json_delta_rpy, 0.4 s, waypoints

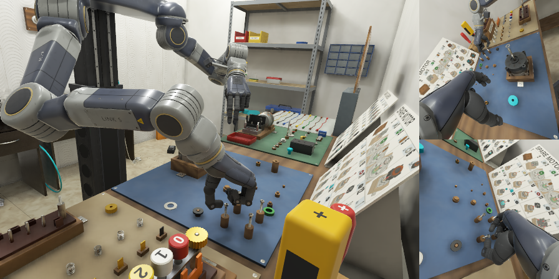R 587 -198 46, 0 0 -100, 58 81 0, 9, tips 17 30 106, 18 64 108, 6 43 74, -10 40 66, -22 39 60. L 410 139 153, 0 0 -100, -56 83 0, 86, tips 15 4 124, 24 -97 125, 7 -97 125, -10 -40 66, -21 -39 59. Base. Camera 764 -585 332, -49 82 -32, 85 53 6

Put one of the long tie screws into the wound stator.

{"right": {"position": {"x": -0.8, "y": 0.3, "z": -10.5}, "rotation": {"roll": 0.0, "pitch": -0.1, "yaw": 0.0}, "thumb": {"thumb_x": 0.1, "thumb_y": -0.2, "thumb_z": 0.0}, "index": {"index_x": 0.0, "index_y": 0.1, "index_z": 0.1}, "middle": {"middle_x": -0.1, "middle_y": 0.0, "middle_z": 0.0}, "ring": {"ring_x": -0.4, "ring_y": 0.2, "ring_z": -0.5}, "little": {"little_x": 0.0, "little_y": 0.8, "little_z": -0.8}}, "left": {"position": {"x": 0.1, "y": 0.0, "z": 0.0}, "thumb": {"thumb_x": 0.1, "thumb_y": 0.5, "thumb_z": 0.0}, "index": {"index_x": 0.0, "index_y": -0.1, "index_z": 0.0}, "ring": {"ring_x": 0.0, "ring_y": 0.0, "ring_z": 0.1}, "little": {"little_x": -0.5, "little_y": 0.0, "little_z": -0.4}}, "base": {"forward": 0.1, "left": 0.1, "turn_left": 0.0}}
